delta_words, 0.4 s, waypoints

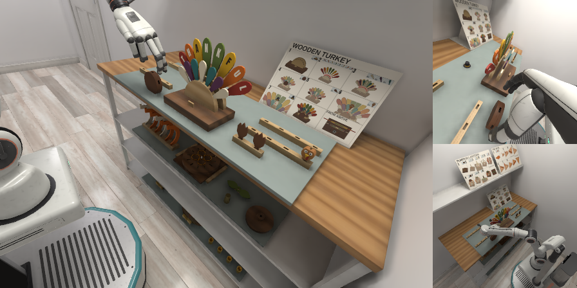R -231 299 822, 13 98 12, 73 -1 -68, 117, tips 21 -3 176, 33 135 178, 9 136 178, -14 57 94, -31 56 85. Base. Camera 1297, 8 65 76, 99 -12 0

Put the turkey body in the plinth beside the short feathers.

R left 1 down 74 ccw 1 tipleft 1 open 1t500500500i499500500m499500500r500500500l500500500 B500500500
